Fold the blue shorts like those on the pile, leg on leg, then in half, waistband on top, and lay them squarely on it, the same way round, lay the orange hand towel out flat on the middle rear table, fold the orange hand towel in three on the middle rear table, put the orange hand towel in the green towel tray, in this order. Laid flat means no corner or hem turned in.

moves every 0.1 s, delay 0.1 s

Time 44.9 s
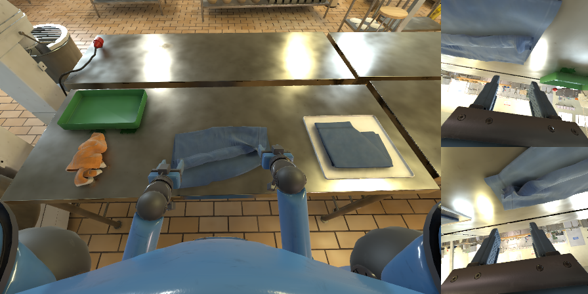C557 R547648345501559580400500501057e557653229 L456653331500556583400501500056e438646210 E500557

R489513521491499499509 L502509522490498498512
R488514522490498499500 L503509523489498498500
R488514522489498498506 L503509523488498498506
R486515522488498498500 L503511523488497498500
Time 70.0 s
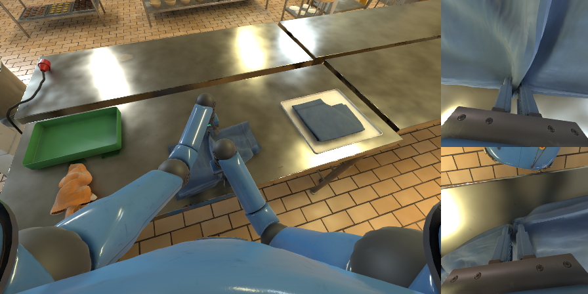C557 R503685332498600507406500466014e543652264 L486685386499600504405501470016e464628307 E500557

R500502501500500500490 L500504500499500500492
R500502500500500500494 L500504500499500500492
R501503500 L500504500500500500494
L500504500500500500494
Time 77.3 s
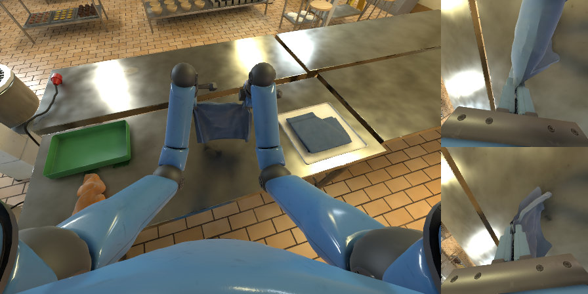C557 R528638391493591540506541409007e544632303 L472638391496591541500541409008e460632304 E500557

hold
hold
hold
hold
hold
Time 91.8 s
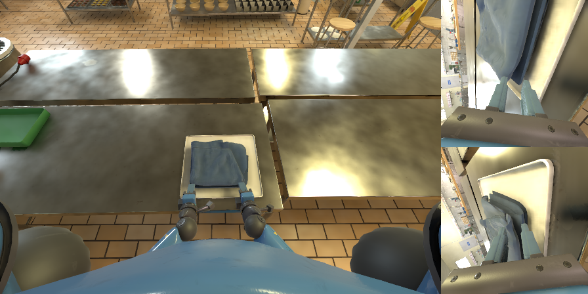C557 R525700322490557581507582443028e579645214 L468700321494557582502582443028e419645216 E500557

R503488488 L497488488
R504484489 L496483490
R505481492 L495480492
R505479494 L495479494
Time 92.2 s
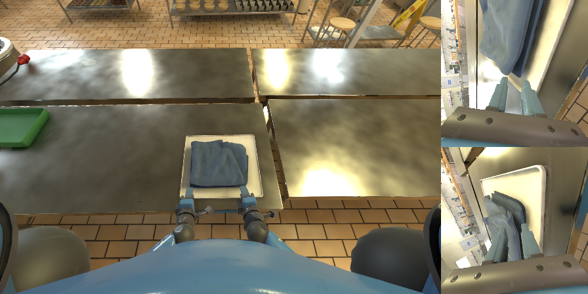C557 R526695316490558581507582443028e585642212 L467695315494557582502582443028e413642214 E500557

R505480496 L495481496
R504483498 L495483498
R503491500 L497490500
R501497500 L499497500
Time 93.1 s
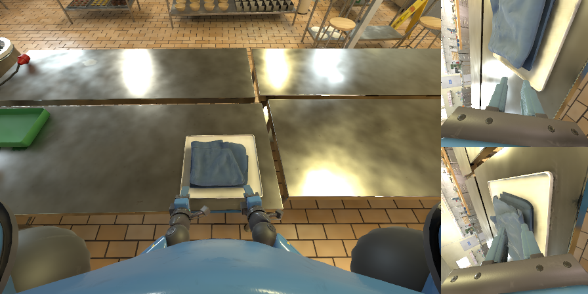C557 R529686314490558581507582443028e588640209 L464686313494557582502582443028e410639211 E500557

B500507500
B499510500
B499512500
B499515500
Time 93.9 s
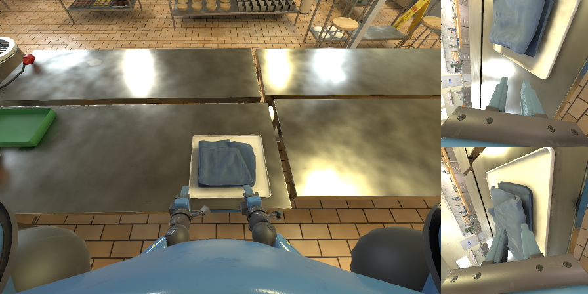C557 R528686315490558581507582443028e589640209 L464685313494557582502582443028e411639211 E500557

B498527500
B498530500
B498532500
B498535501
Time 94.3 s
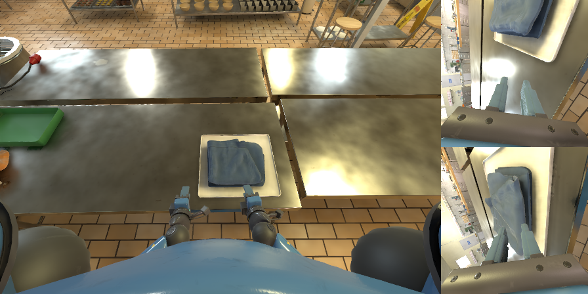C557 R528686315490558581507582443028e589640209 L464685313494557582502582443028e412639211 E500557

B498537501
B497538500
B497540500
B497542500
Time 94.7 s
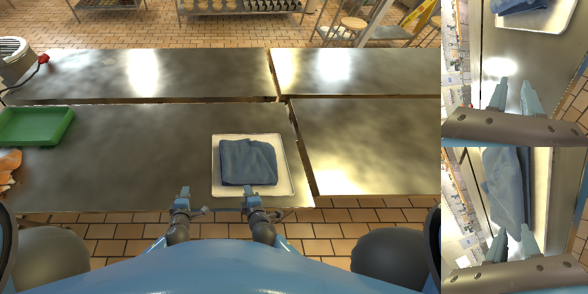C557 R529686314490558581507582443028e590640209 L464686313494557582502582443028e412639211 E500557

B497544500
B497546500
B497548501
B497549501
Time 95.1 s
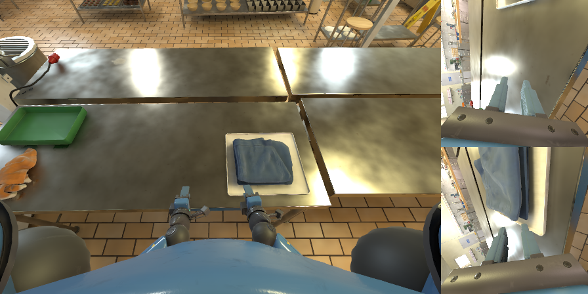C557 R528686315490558581507582443028e590640209 L464685313494557582502582443028e412639212 E500557

B497550500
B497551500
B497553500
B497554500
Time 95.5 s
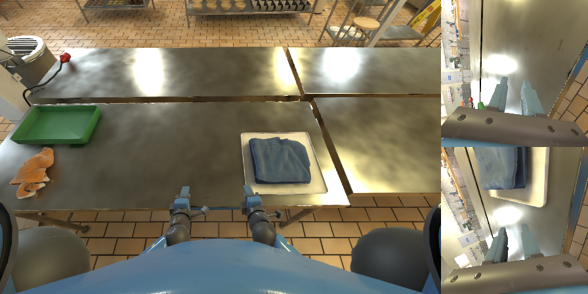C557 R529686314490558581507582443028e591640209 L464686313494557582502582443028e413639211 E500557

B497554500
B496555501
B496556501
B496557500
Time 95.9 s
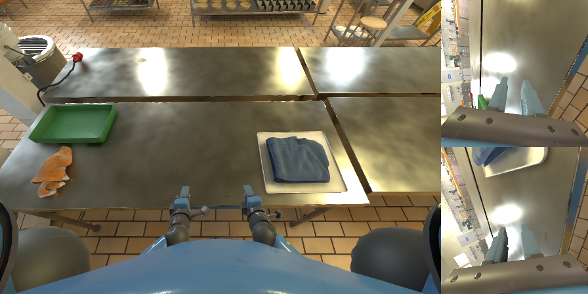C557 R529686314490558581507582443028e591640209 L464686313494557582502582443028e413639211 E500557

B497557500
B496557500
B496557500
B496557500
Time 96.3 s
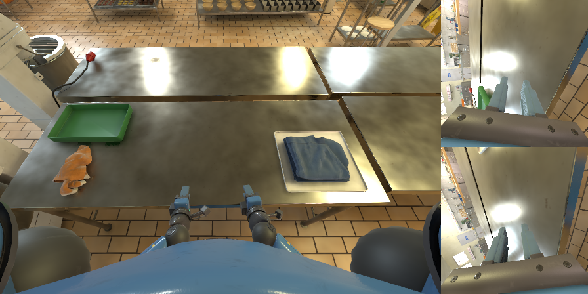C557 R529686314490558581507582443028e591640209 L464686313494557582502582443028e413639211 E500557

B497557501
B497557501
B496557500
B496556500
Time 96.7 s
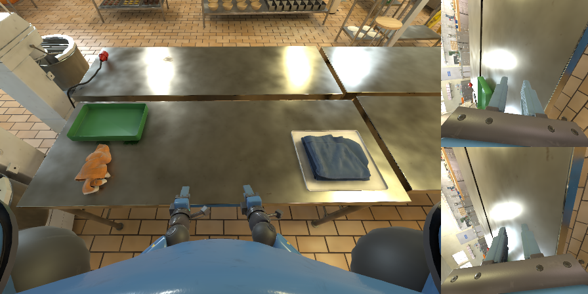C557 R529686315490558581507582443028e591640209 L464685313494557582502582443028e413639212 E500557

B497555500
B497554501
B496553501
B496552500
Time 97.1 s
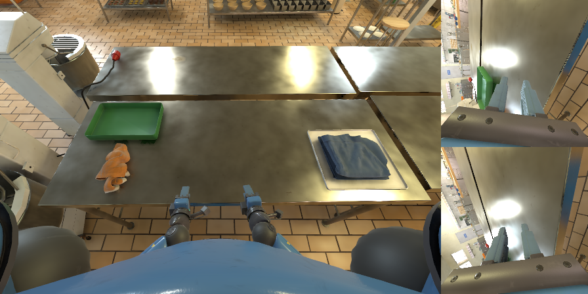C557 R529686315490558581507582443028e591640209 L465686313494557582502582443028e413639212 E500557

B497551500
B497550500
B497549500
B497547500
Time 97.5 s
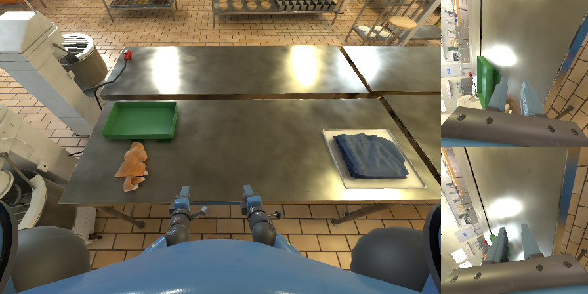C557 R529686315490558581507582443028e591640209 L465686313494557582502582443028e413639211 E500557

B497546501
B497544501
B497542500
B498540500
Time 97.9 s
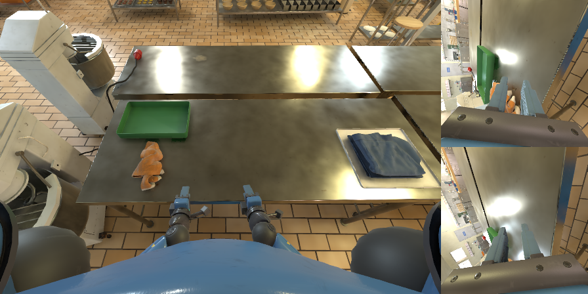C557 R529686314490558581507582443028e590640209 L465686313494557582502582443028e413639211 E500557

R501500500 B498538500
B498536500
B498534500
B498532500
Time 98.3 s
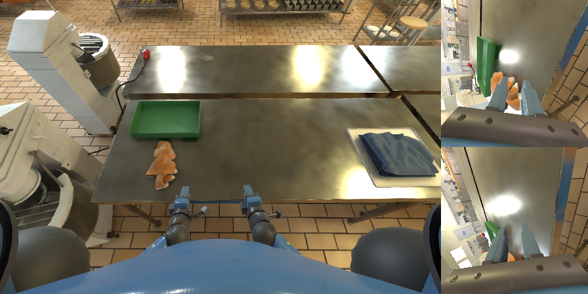C557 R529686314490558581507582443028e590640209 L465686313494557582502582443028e412639211 E500557

B498529500
B498527500
B498525501
B498522501
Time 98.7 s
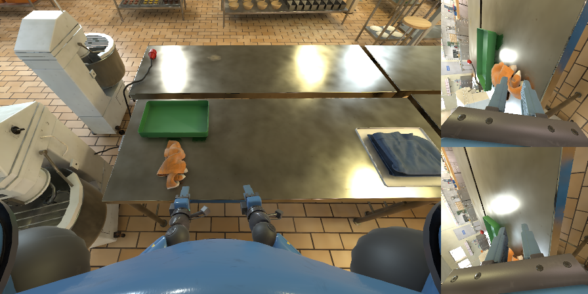C557 R529686315490558581507582443028e590640209 L465686313494557582502582443028e412639211 E500557

B499519500
B499517500
B499515500
B499512500
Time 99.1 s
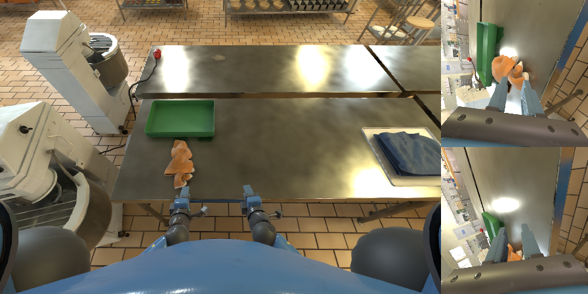C557 R529686315490558581507582443028e589640209 L465686313494557582502582443028e411639211 E500557

B500508500
B500506500
hold
hold
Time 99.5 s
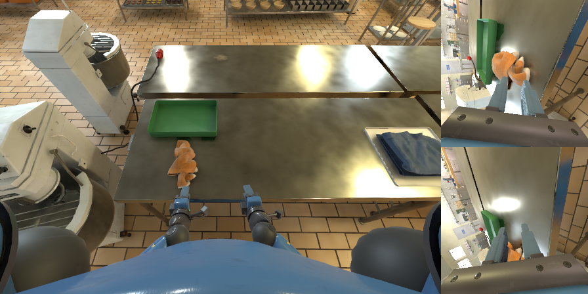C557 R529686315490558581507582443028e588640209 L465686313494557582502582443028e411639211 E500557

hold
L498498509496500500500
L494496520492501500503
L492494527491501499500
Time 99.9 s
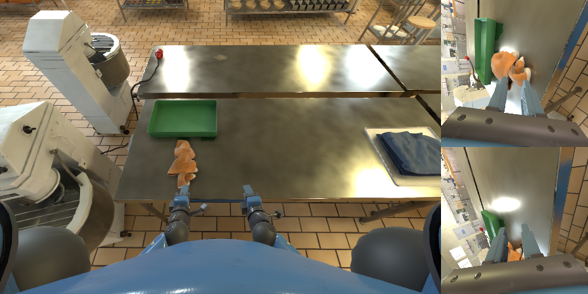C557 R529686315490558581507582443028e588640209 L464685316494560580502580440028e413640210 E500557

L491493530490501499504
L490493534488502500500
L489494537487502500500
L489495539486502499500
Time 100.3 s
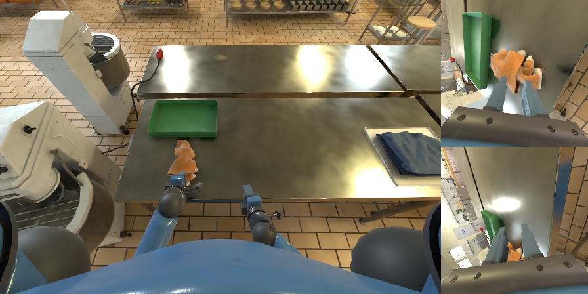C557 R529686315490557581507582443028e588640209 L459682330496572569501569427032e434647212 E500557

L488496541485502499504
L487497542484502500500
L487498543484502500500
L487498544484502499500
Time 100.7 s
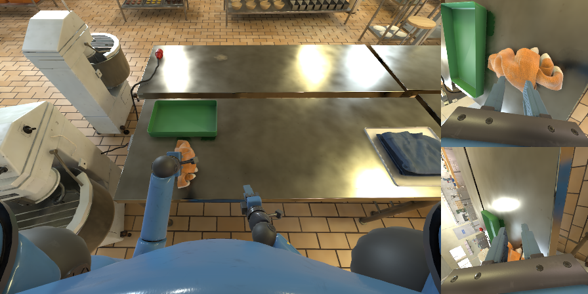C557 R529686315490558581507582443028e588640209 L454681348499586550499550414036e446654239 E500557

L487499543484502499503
L487499542485501500500
L487501541486501501500
L488502539486501501500
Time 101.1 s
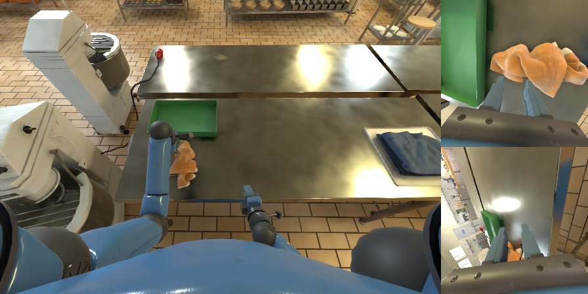C557 R529686314490558581507582443028e588640209 L448681367501596529497529404039e447650271 E500557

L488503537487501501500
L489504534489501500500
L490505531490501500503
L492505527491501501500
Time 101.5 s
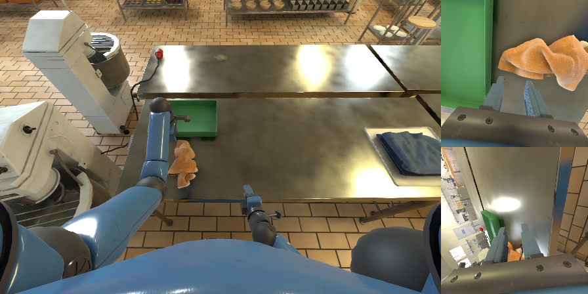C557 R529686314490558581507582443028e588640209 L443683383501600510495510401039e445638296 E500557

L494504522492501501500
L496502512
L499500503499500500500
L500500499
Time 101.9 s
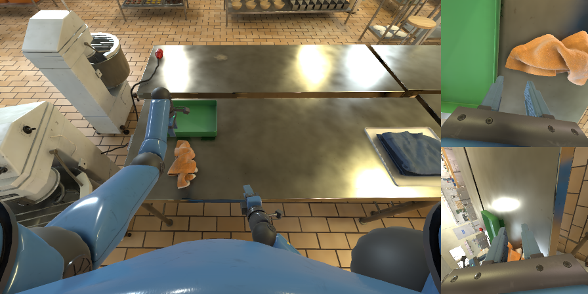C557 R529686314490558581507582443028e588640208 L441684391500600500494500400042e444626311 E500557

hold
L500500499
hold
hold
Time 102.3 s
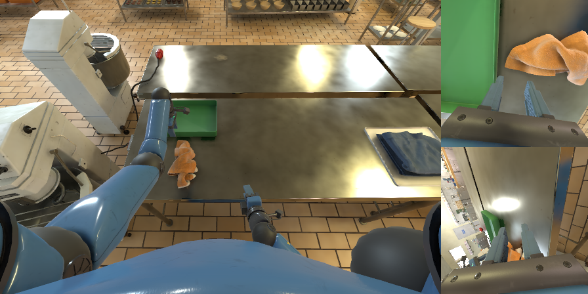C557 R529686315490558581507582443028e588640209 L441684391500600500494500400042e444626311 E500557

hold
hold
hold
hold
hold
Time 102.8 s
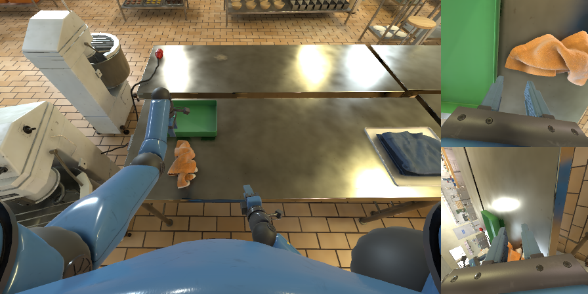C557 R529686314490558581507582443028e588640209 L441684391500600500494500400042e444626311 E500557

L499500499
hold
hold
hold
R500502500 L500502500
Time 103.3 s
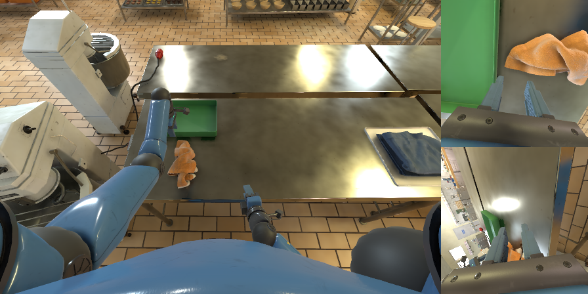C557 R529686314490558581507582443028e588640209 L441684391500600500494500400042e444626311 E500557

R500508500e500509500 L500508500e500508501
R500517500e500518500 L500516500e500517500
R500523500e500522500 L500523500e500521500
R500525500e500521501 L500525501e500520500
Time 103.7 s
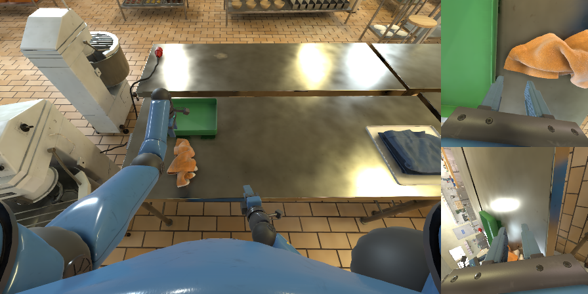C557 R529686315490558581507582443028e588639209 L441685391500600500494500400042e444625311 E500557

R500523500e500520500 L500523500e500520500
R500519500e500520500 L500519500e500520500
R500514499e501520499 L500514499e500520500
R500507499e501513499 L500506499e500514500
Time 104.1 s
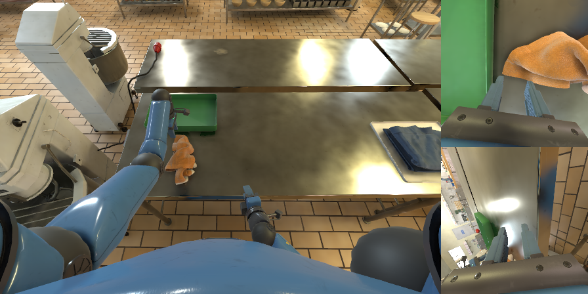C557 R529687315490558581507582443028e588639209 L441686391500600500494500400042e444625311 E500557

L500501500
hold
hold
hold
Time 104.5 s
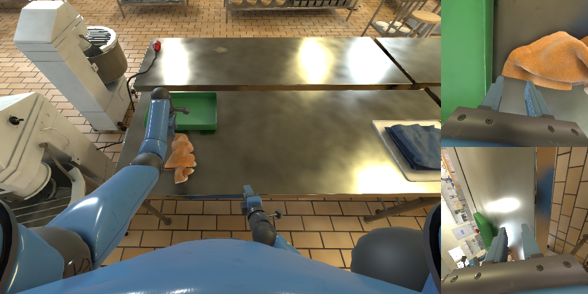C557 R529686314490558581507582443028e588640209 L441684391500600500494500400042e444626311 E500557

L501505499
L501510499
L501513499
L501515499
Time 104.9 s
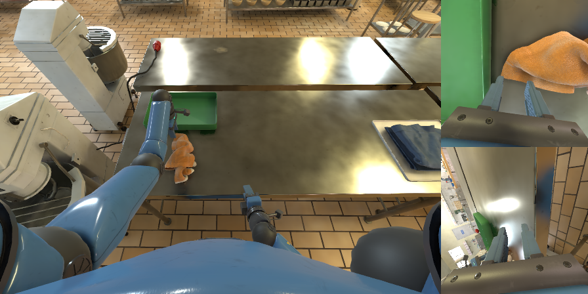C557 R529686314490558581507582443028e588640209 L441687391500600500494500400042e444626311 E500557

L501516499
L501515499
L501513499
L501511499500499500500
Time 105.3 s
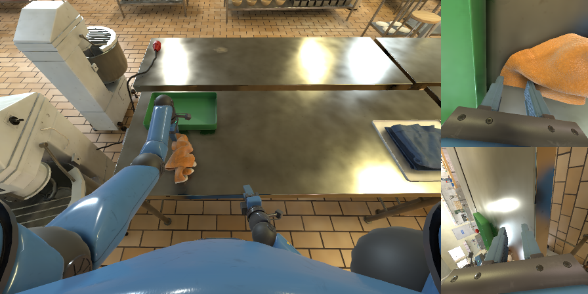C557 R529686314490558581507582443028e588640209 L441694390500600500494500400042e444626311 E500557

L501506499
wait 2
L500500500
L500501500
L500504500
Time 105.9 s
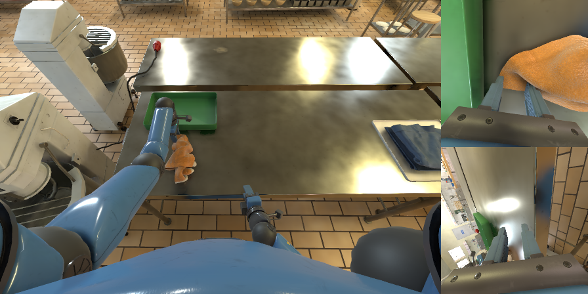C557 R529686315490558581507582443028e588640209 L442696390500600500495500400042e444626311 E500557

L500506500
L500505500500500500497
L500504500500500500509
hold
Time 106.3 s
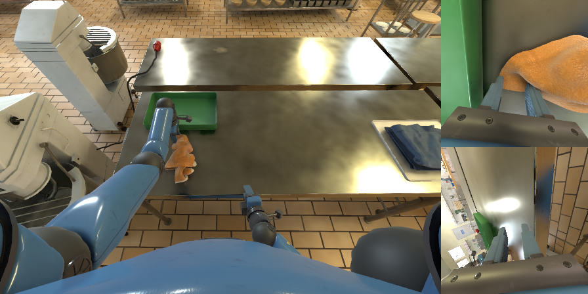C557 R529686315490557581507582443028e588640209 L442697391500600500495500400042e444625312 E500557

hold
hold
hold
L500504499501500500493
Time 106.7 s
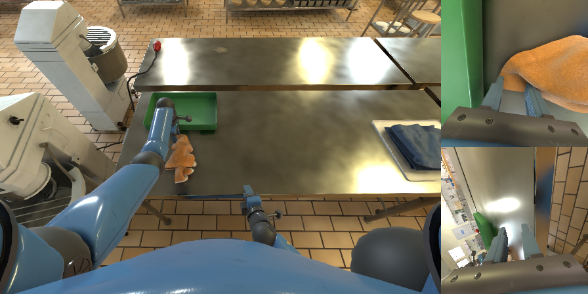C557 R529686315490558581507582443028e588640209 L442697391500600500495499400041e444625312 E500557

L500504498500500500490
hold
L500504498500500500490
L500504498501500500490
